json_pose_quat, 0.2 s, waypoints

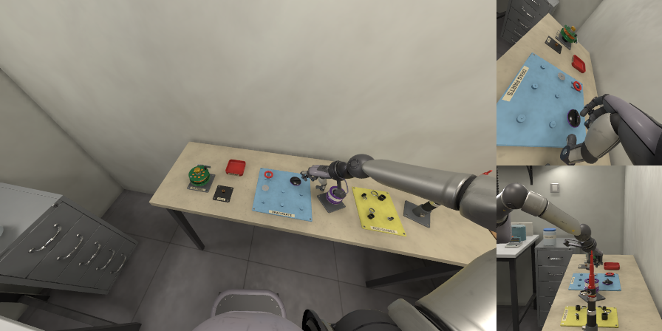R 499 -236 89, 0 0 -100, 68 73 0, 23, tips 13 15 90, 13 64 91, 6 37 62, -8 34 55. Base. Camera 129 -1 620, 66 1 -75, 2 -100 0
{"arm": {"position": [0.499, -0.236, 0.089], "rotation": [0.002, 0.364, 0.931, -0.001], "gripper": 0.023, "thumb": [0.013, 0.015, 0.090], "index": [0.013, 0.064, 0.091], "middle": [0.006, 0.037, 0.062], "ring": [-0.008, 0.034, 0.055]}, "base": [0.000, 0.000, 0.000]}

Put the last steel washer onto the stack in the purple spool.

{"arm": {"position": [0.512, -0.170, 0.072], "rotation": [0.002, 0.362, 0.932, 0.001], "index": [0.013, 0.063, 0.091], "middle": [0.006, 0.037, 0.063], "ring": [-0.009, 0.034, 0.055]}}
